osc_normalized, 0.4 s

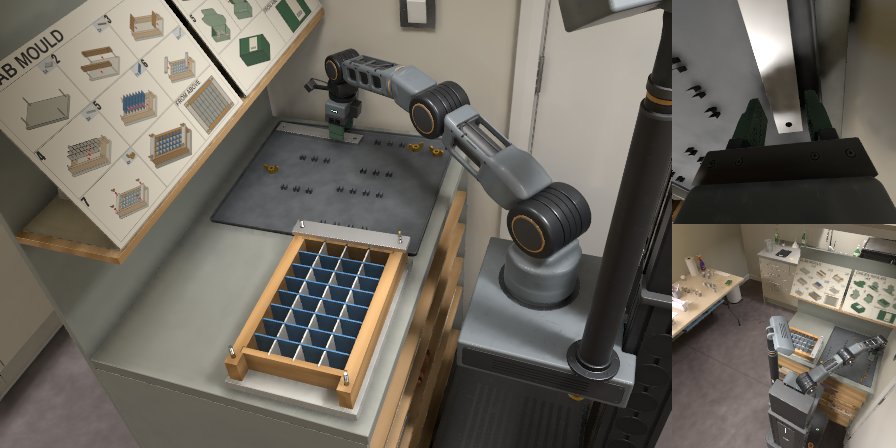R 622 -338 38, 14 0 -99, -4 -100 0, 49. Base. Camera 18 934 968, 34 -66 -67, -92 -37 -10

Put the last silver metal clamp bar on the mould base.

[0.001, -0.001, -0.092, 0.000, 0.000, 0.000, -0.03, 0.000, 0.000, 0.000]
